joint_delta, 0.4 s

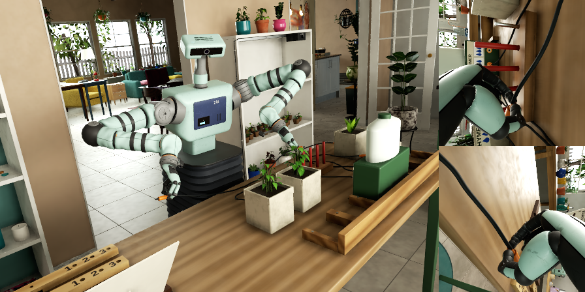R joints 14 89 -19 134 60 -98 79, 415 -434 71, -3 -54 -84, 100 -4 0, 0, tips 14 30 91, 16 46 92, 6 38 54. L joints 112 61 -116 138 62 -94 108, 452 194 83, 23 49 -84, -90 43 0, 0, tips 14 -30 91, 16 -45 92, 6 -38 53. Torso joints 206. Base. Camera 1400 -915 564, -77 57 -29, 61 78 -9

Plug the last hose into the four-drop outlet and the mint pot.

R634552546496730522326501t501505497i501496497m500500499 L572483593401581671222500t501495497i501504497m500500501 B500500500
